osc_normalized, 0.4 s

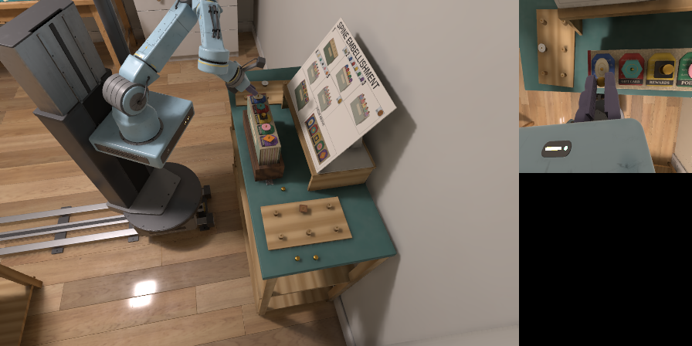R 480 120 1009, 51 39 -77, 61 -79 0, 13. Base. Camera 699 -619 1670, -13 54 -83, 96 29 4

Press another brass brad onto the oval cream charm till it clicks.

[0.031, 0.030, -0.001, 0.000, 0.000, 0.000, 1.00, 0.000, 0.000, 0.000]
